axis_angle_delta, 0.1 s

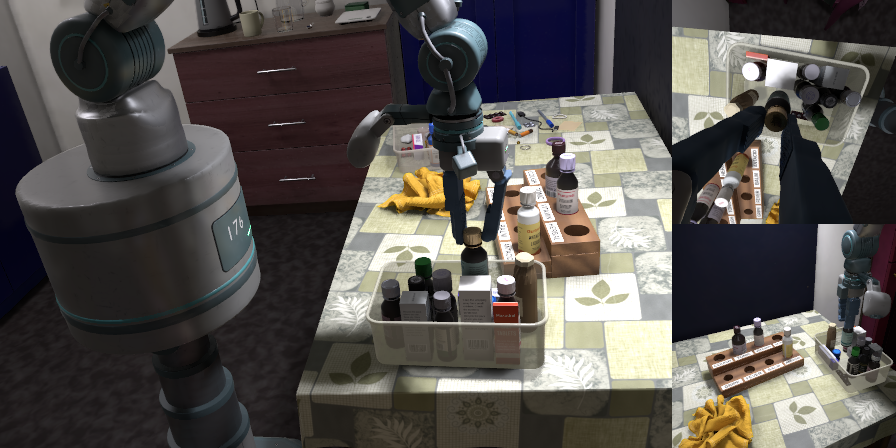R 538 -87 167, 0 0 -100, -98 17 0, 23. Base. Camera 582 -922 625, -23 86 -45, 97 18 -15

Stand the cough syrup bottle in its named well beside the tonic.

position: 1.0 2.9 3.4; rotation: -0.04 1.00 0.06 0.2; gripper: 2.0
base: 0.0 0.0 0.0
